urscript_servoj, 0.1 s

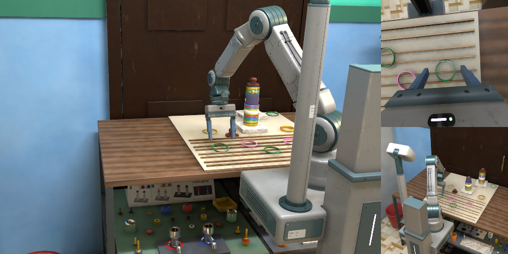R joints -33 34 -13 104 15 61 11, 456 193 69, -31 -2 -95, -1 100 -1, 80. Torso joints 444. Base. Camera -997 682 599, 92 -23 -31, -23 -97 3
servoj([-0.5778, 0.5885, -0.2347, 1.8156, 0.2566, 1.0710, 0.1964])
rq_move(69)
set_torso([0.444])
set_base([0.000, 0.000, 0.0000])

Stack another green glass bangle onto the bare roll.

servoj([-0.5745, 0.6034, -0.2317, 1.8143, 0.2602, 1.0582, 0.1926])
set_base([0.000, 0.000, 0.0005])
